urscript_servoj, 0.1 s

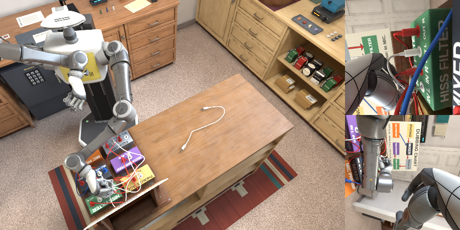R joints 135 35 -93 133 76 -96 69, 477 13 351, 47 -66 -58, 82 58 0, 12, tips 16 31 122, 18 71 124, 6 47 80, -11 44 71. L joints 77 22 -85 65 22 -96 44, 803 170 93, 5 84 -53, -100 2 -6, 2, tips 17 -37 122, 19 -62 124, 7 -48 69, -11 -46 62. Torso joints 679. Base. Camera 1192 389 1288, -55 9 -83, 14 99 2
servoj([2.3559, 0.6166, -1.6151, 2.3268, 1.3251, -1.6784, 1.2019]) # right
rq_move(226) # right
set_thumb([0.016, 0.031, 0.122]) # right
set_index([0.018, 0.071, 0.124]) # right
set_middle([0.006, 0.047, 0.080]) # right
set_ring([-0.011, 0.044, 0.071]) # right
servoj([1.3519, 0.3816, -1.4815, 1.1262, 0.3891, -1.6764, 0.7705]) # left
rq_move(251) # left
set_thumb([0.017, -0.037, 0.122]) # left
set_index([0.019, -0.062, 0.124]) # left
set_middle([0.007, -0.048, 0.069]) # left
set_ring([-0.011, -0.046, 0.062]) # left
set_torso([0.679])
set_base([0.000, 0.000, 0.0000])

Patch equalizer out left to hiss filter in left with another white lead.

servoj([2.3555, 0.6165, -1.6154, 2.3259, 1.3248, -1.6781, 1.2011]) # right
set_index([0.017, 0.071, 0.124]) # right
servoj([1.3484, 0.3796, -1.4831, 1.1229, 0.3870, -1.6736, 0.7730]) # left
rq_move(255) # left
set_thumb([0.021, -0.066, 0.108]) # left
set_index([0.025, -0.035, 0.106]) # left
set_middle([0.007, -0.048, 0.070]) # left
set_ring([-0.011, -0.045, 0.063]) # left
set_base([0.000, 0.000, -0.0003])
